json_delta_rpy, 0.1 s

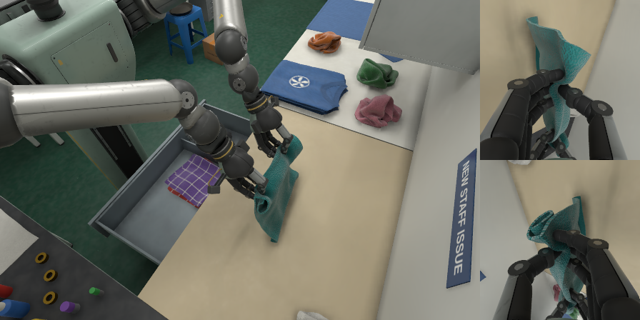R 691 -57 1001, 57 8 -82, -82 5 -56, 3, tips 0 -6 143, 23 0 143, 0 14 148, -23 5 146. L 689 91 999, 55 -7 -83, 83 5 55, 2, tips 0 6 142, 23 -4 144, 0 -14 147, -23 -7 145. Base. Camera 832 -357 1592, -32 49 -81, 87 49 -4

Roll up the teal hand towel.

{"right": {"position": {"x": -6.6, "y": -0.5, "z": -5.0}, "rotation": {"roll": -0.2, "pitch": 1.1, "yaw": 0.1}, "grip": 0.00}, "left": {"position": {"x": -6.5, "y": -0.2, "z": -5.1}, "rotation": {"roll": -0.2, "pitch": 1.0, "yaw": -0.1}, "grip": 0.00}}
